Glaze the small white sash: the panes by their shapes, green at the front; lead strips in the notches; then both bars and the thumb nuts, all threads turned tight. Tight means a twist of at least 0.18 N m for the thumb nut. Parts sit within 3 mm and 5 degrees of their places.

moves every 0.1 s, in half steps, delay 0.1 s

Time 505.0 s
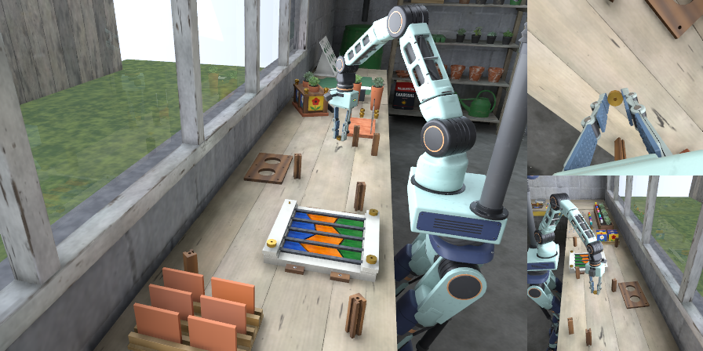C526 R576641631500600501420499560027e606523560

R445500393497426500500
R445500393498424499500
R447500392500422500500
R445500390500420500500
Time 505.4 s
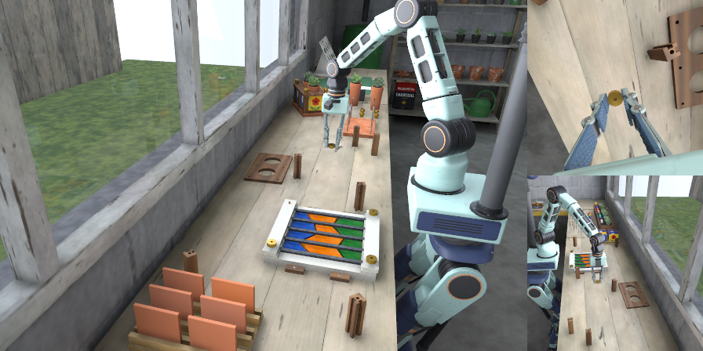C526 R564641608500600501400500506027e607517550

R447500394498422499500
R445500393498422499500
R445500393497426500500
R445500393497428500500
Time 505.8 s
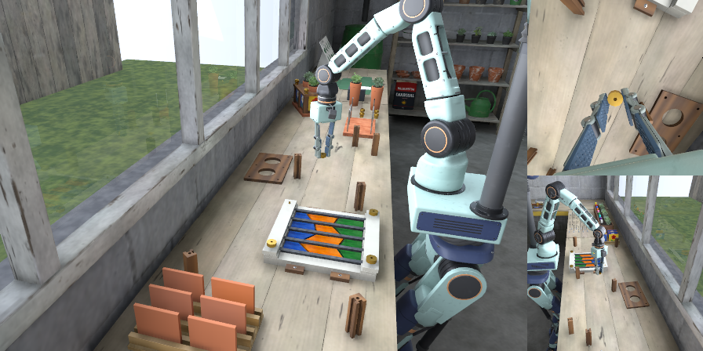C526 R552641584500600501414501449027e606514542

R445500393497430500500
R445500393500434500500
R447500392500438500500
R445502390499444502500
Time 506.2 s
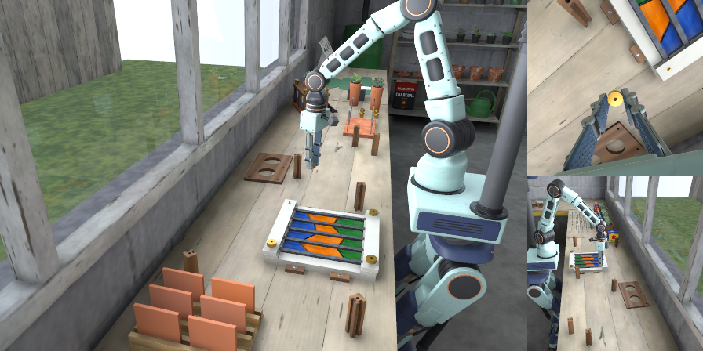C526 R540641561500600501450501413027e603514538

R445508393497452500500
R453526412498462499500e459520515
R469554441500478500500e454530537
R483562468497490503500
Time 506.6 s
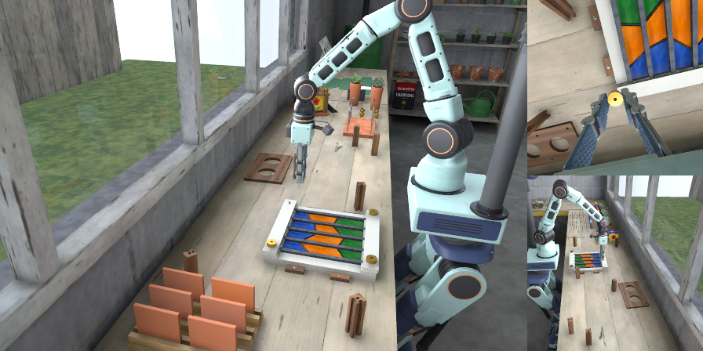C526 R530645540501600501481501402027e594518540

R493550486497496503500
R498530499
hold
hold
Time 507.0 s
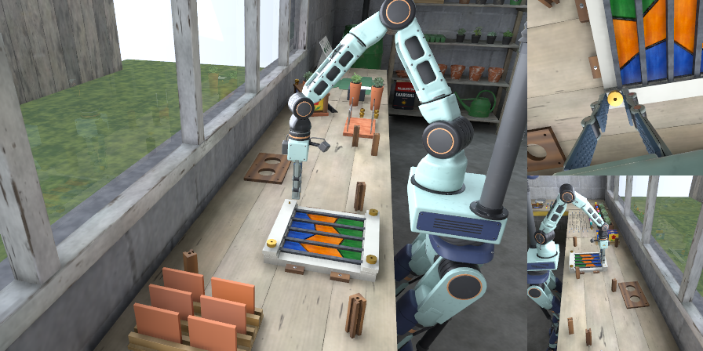C526 R528655537500600500484500401027e590521543

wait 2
R500500500
hold
R493506502
R485514503
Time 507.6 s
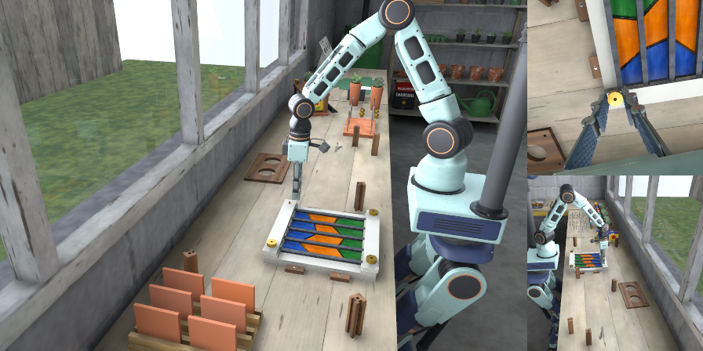C526 R528655537500600500484500401027e589522543

R476520504
R475522503
R485518503
R494512501499504502500
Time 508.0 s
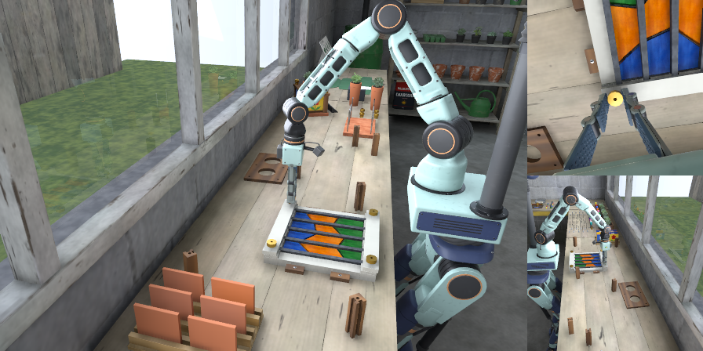C526 R524659538500600500484500401027e584525545

R500506500500524503500
R498504499502548501500
R498504499500578500500
R498504499499602502500
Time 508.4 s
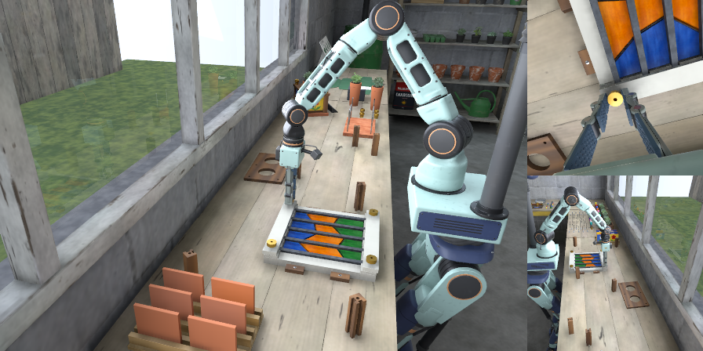C526 R524660538500600500460500408027e583525542

R498504499499614502500
R498504499499616502500
R498504499497616500500
R500504497497614500500
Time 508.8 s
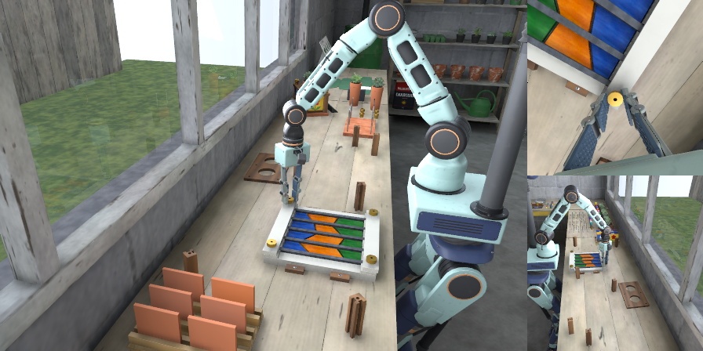C526 R523660538500600500405500468027e581523535

R500504497500614500500
R500504497500616500500
R500504497499614502500
R500504497499616502500
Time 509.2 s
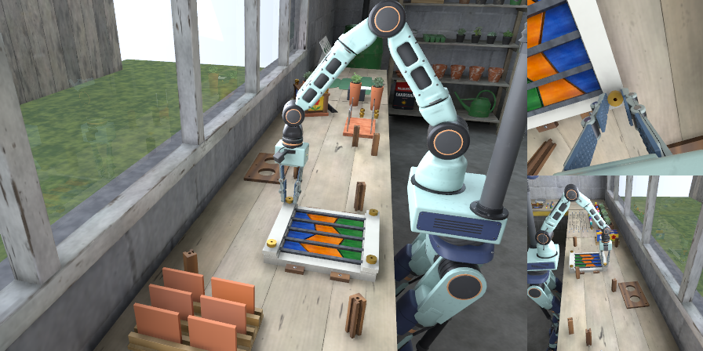C526 R523660539500600500413500550027e580523528

R501504496498616499500
R501504496498616499500e489502460
R501504496498616499500
R501504496497614500500
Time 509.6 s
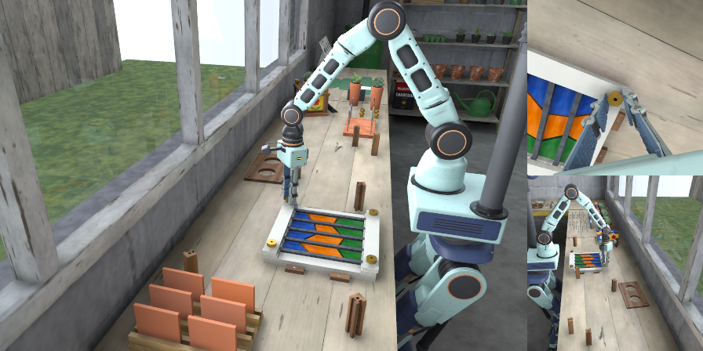C526 R523660539500600501481499598027e578523520

R502504494497614500500
R502504494497614500500
R501504493498614499500
R501504493497616500500
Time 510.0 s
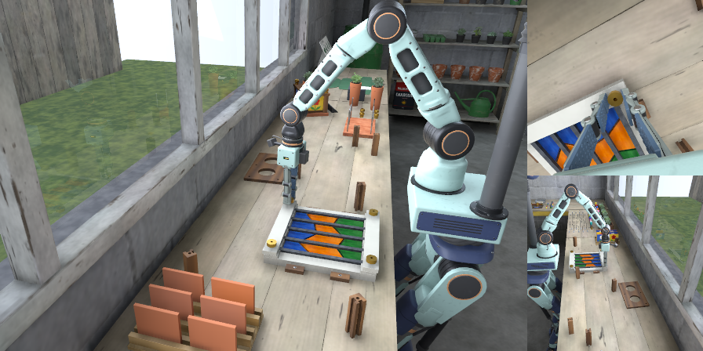C526 R523660539499600501561500579027e576524513

R501504493497616500500
R502504491497614500500
R502506491497616500500e487514459
R502506491496616499500e486516457
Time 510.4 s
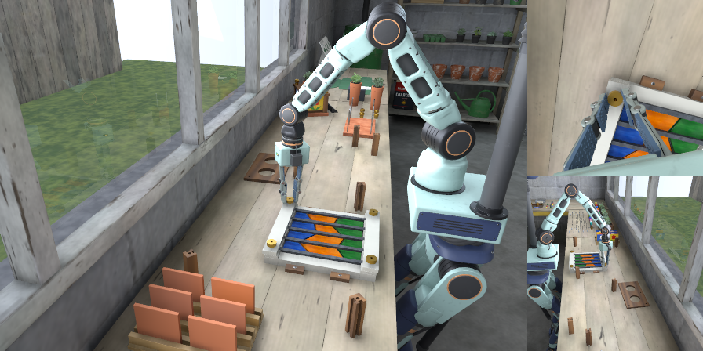C526 R523660539500600501600500506027e574526505

R500506490497616500500
R500506490498614499500
R500506490498614499500
R500506490498616499500
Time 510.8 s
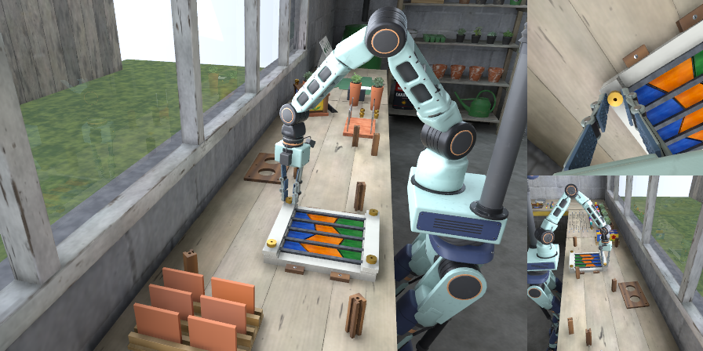C526 R523660539500600501570501429027e572529497

R500506490496616499500
R500506490496614499500
R500506490498614499500
R500506490498614499500
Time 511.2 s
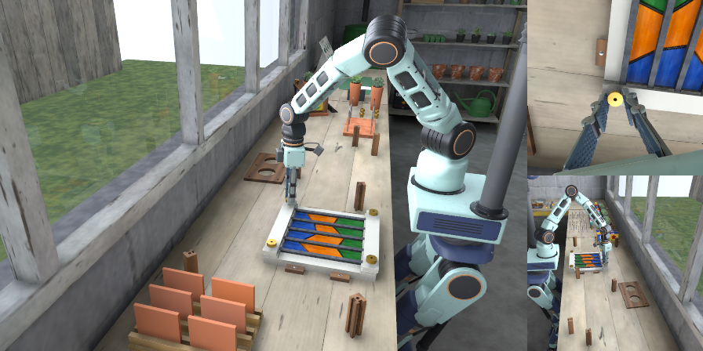C526 R523660539499600501493501400027e570534488

R499506492496606499500
R501506493496592499500e485532465
R501506493498554499500
R501506493498520499500
